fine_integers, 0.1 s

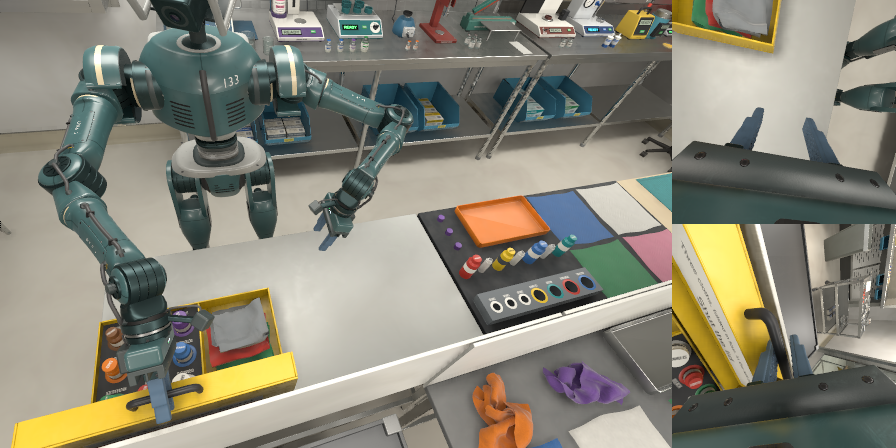R 781 -118 321, 74 3 -67, 67 2 74, 18. L 413 242 198, -2 -34 -94, -100 2 1, 56. Base. Camera 944 36 961, -58 26 -77, 27 96 13
78062,-11770,32132,17088,17610,7811,1799,41332,24160,19806,20093,-20480,3336,5554,0,0,0

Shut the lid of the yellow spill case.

77693,-11761,32771,17108,17724,7722,1668,41220,24175,19860,20098,-20491,3356,5554,4,-1,1
